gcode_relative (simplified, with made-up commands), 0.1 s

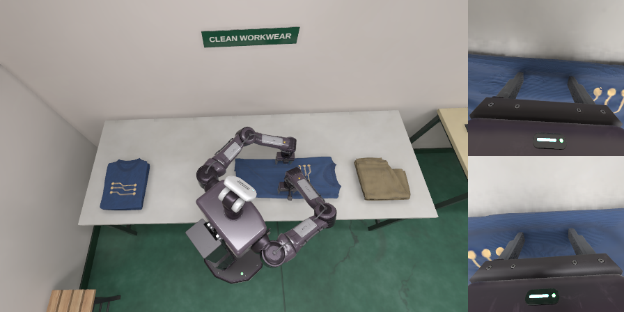R 457 -11 25, 0 0 -100, -77 64 0, 84. L 588 146 25, 0 0 -100, 77 -64 0, 85. Base. Camera -60 -211 1554, 25 36 -90, 77 -64 -4

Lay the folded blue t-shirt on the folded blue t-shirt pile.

T1 G91 G1 X-0.2 Y-0.8 Z-0.6
T2 G91 G1 X0.7 Y-0.2 Z-0.5
